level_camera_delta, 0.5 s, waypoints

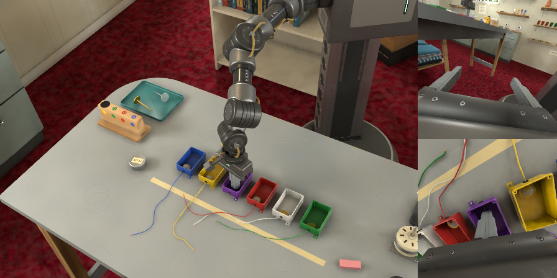R -17 1191 903, 0 100 -7, -70 5 72, 0. L 674 1318 1088, -99 13 7, 7 3 100, 110. Camera 2062, -6 73 68, 100 8 0

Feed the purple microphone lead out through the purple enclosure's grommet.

R496499492496503503500 L500500500
